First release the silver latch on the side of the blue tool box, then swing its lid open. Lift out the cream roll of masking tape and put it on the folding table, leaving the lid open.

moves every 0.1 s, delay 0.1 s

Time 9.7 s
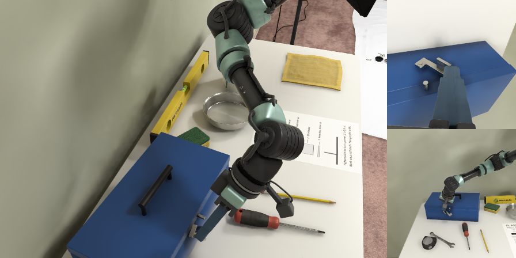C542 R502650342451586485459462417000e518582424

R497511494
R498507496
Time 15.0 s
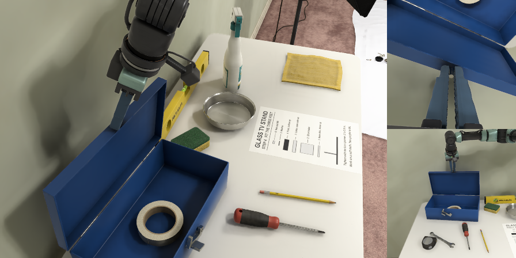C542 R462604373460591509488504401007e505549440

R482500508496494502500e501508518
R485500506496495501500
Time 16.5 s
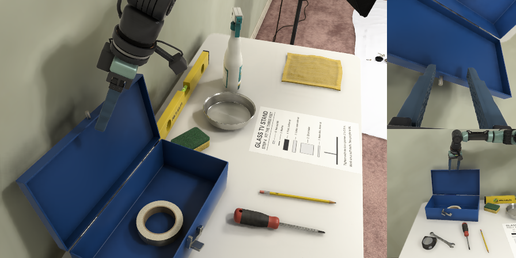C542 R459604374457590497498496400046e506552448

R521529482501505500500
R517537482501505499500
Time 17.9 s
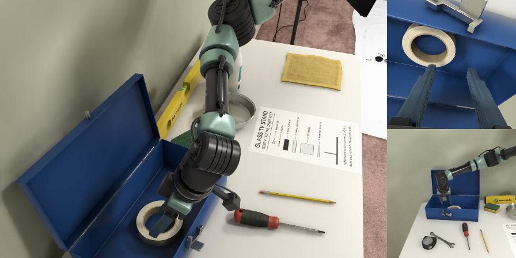C542 R481652352458590512472500404046e518575416

hold
R497508501
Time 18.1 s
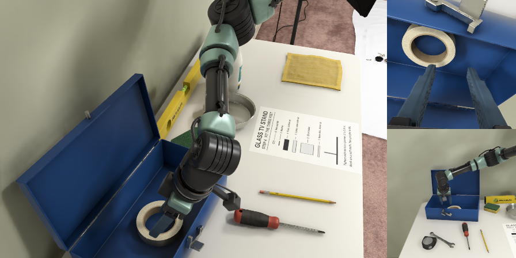C542 R481652352458590512472500404046e518574416

R495518502
R493526502
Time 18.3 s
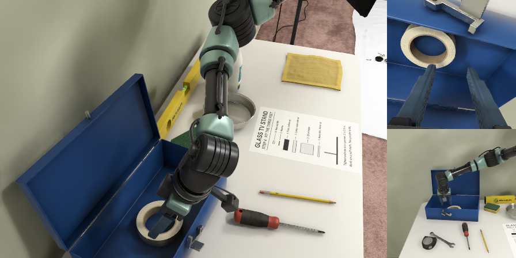C542 R480654352458590512472500404046e518575416

R492531502
R492529503
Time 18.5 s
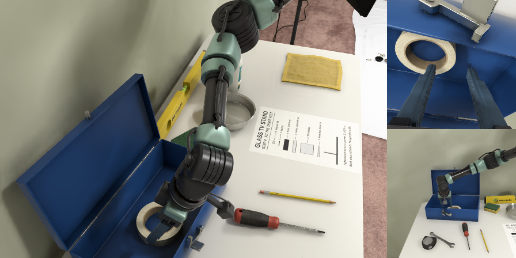C542 R479659353458590512472500404046e520577415

R493523502
R495518501
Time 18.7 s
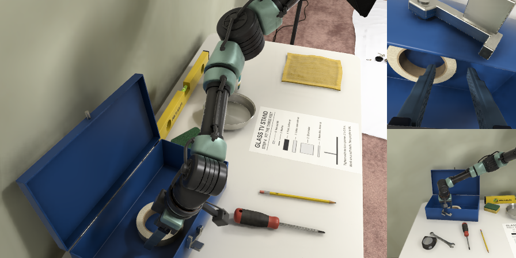C542 R477667354458590512472500404046e522580413

R496514501
R498508500
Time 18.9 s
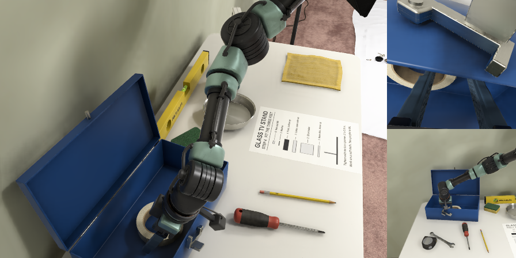C542 R476671354458590512472500404046e524582411

R499502500
hold
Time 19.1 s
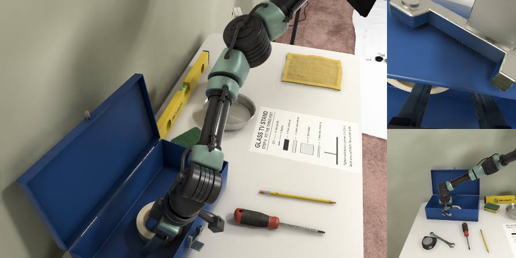C542 R475672354458590512472500404046e525582410

R500499500500500500466
hold
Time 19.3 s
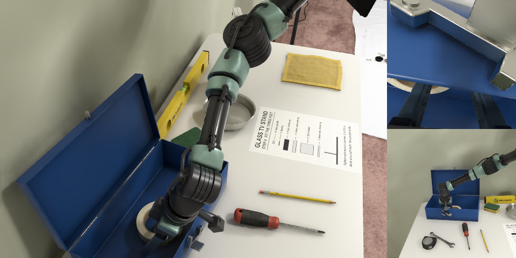C542 R475672354458590512472500404046e525582410

R500500500
hold
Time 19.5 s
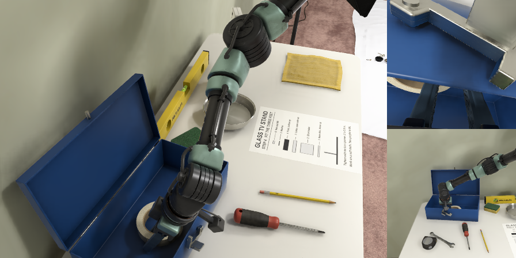C542 R475672354458590512472500404022e525582410

hold
hold
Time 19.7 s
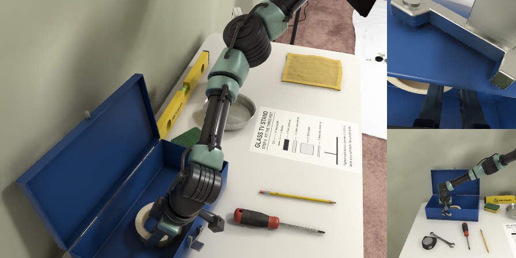C542 R475672354458590512472500404017e525582410

R500499500500500500494
R500491500
R499481500e488490509
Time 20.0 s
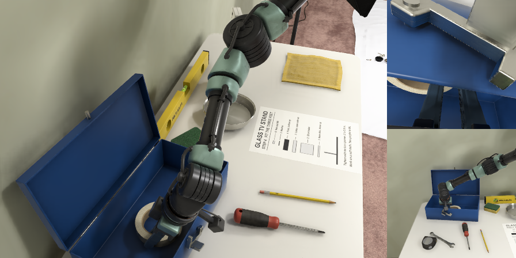C542 R475672354458590512472500404017e525582410

R499469500e484485512
R500460500e484483514
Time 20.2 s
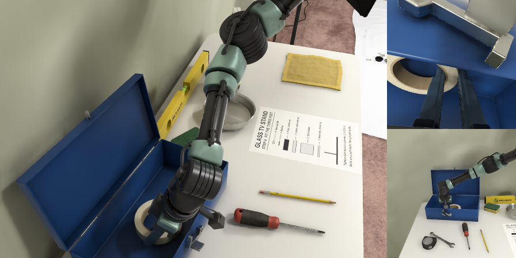C542 R475668354458590512473500404017e523580412

R501456500e486482513
R500459501e488483510
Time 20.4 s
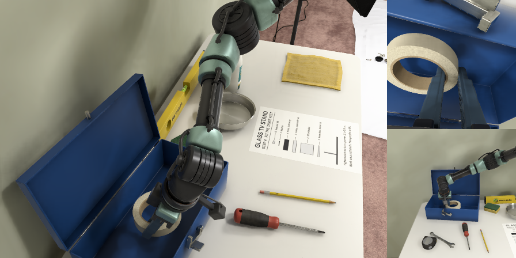C542 R475659353458590512473500404017e519577415

R500468501e491485506
R500478500e495490503
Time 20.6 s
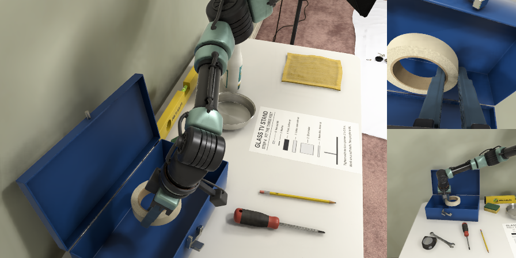C542 R475649354458590512473500404017e516573418

R499489500
R500498500
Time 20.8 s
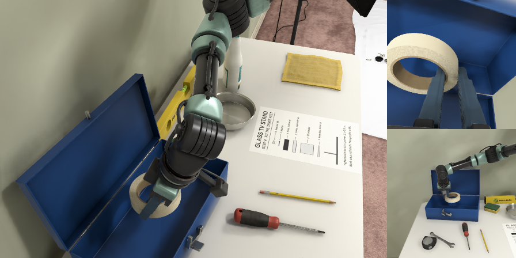C542 R475644354458590512472500404017e515570419

hold
hold
hold
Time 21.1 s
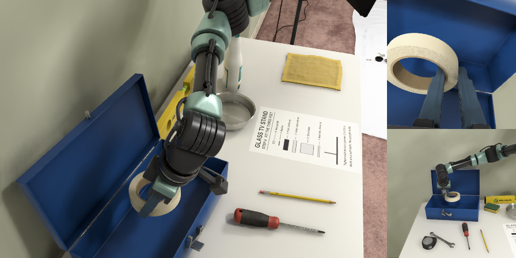C542 R475644354458590512472500404017e515570419

R508500505
R517500512
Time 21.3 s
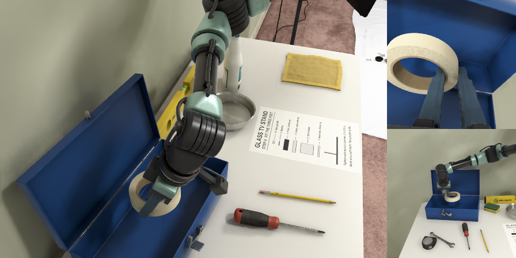C542 R476644354458590512472500404017e515570419

R526500520500499500500
R534500526e494506529
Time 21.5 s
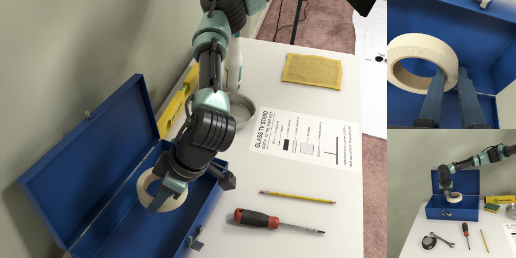C542 R480644357458590512473500404017e514571422

R537499529501499500500e496505529
R539499530501499500500e498506528
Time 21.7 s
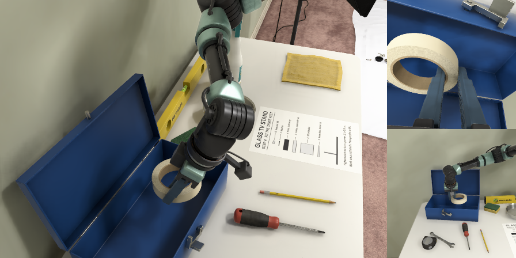C542 R488643364457590511474499403017e512573429

R540500530501499500500e500507526
R541500530501499499500e501508524
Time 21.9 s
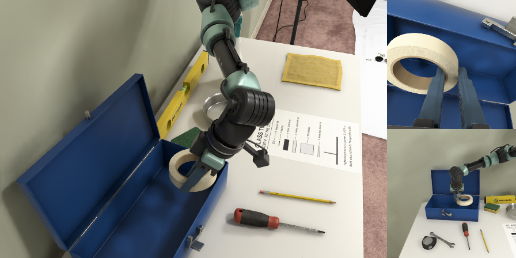C542 R497643370457590510475499403017e512574436

R540500530501499499500e502507522
R540500530501499500500e503507520
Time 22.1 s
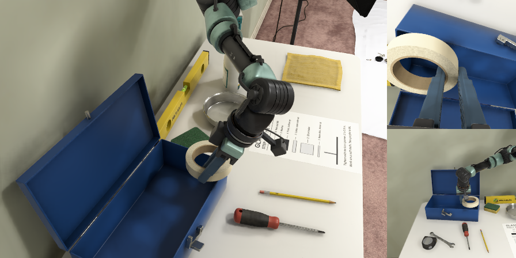C542 R506643377457590510476499403017e512576441

R541500530501499500500e500500515
R540501529e497495510
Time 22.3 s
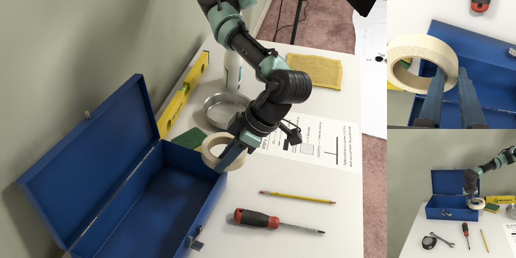C542 R515643384457590509477499403017e513578446

R536506528501499499500e500500508
R531514524e504507507
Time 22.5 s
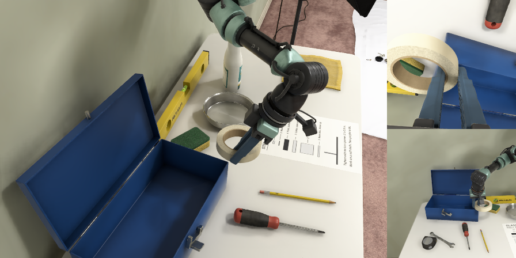C542 R521643389457590509478499403017e512577448

R522527517e507513504
R515538511e508515500
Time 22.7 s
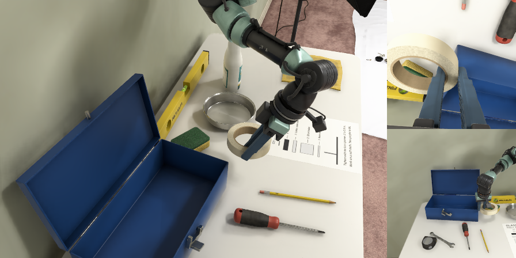C542 R530647395457590509479500402017e513578450

R509541507500499500500e510517501
R506539504e511518503
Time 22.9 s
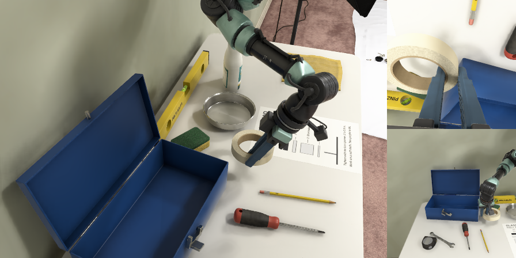C542 R532654397457590510478500402017e515582450

R503532502e509514501
R501525501e506509498
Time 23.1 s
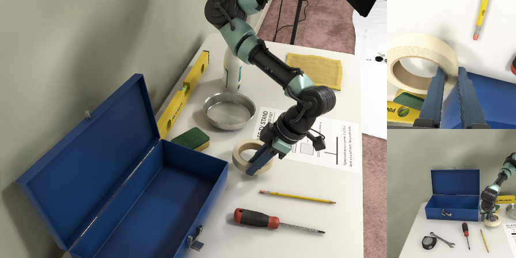C542 R533665398457590509479500402017e517586451

R500518500e504505498
R500512500e503504498
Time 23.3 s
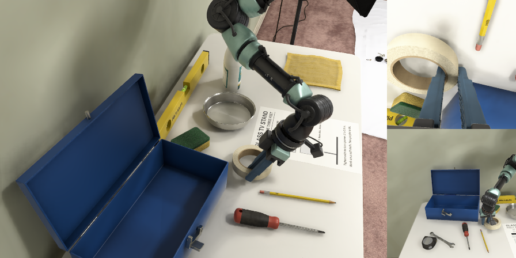C542 R533670398457590509479500402017e519588450

R500507500
R500503500
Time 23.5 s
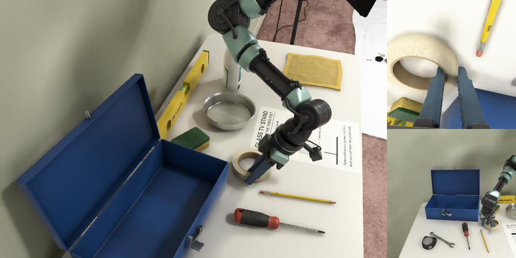C542 R533673398457590509479500402017e519589450

hold
hold
R500500500
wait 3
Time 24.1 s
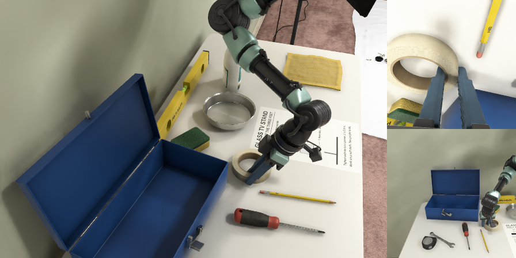C542 R533673398457590509480500402017e520589450

R500500500500500500529
hold
hold
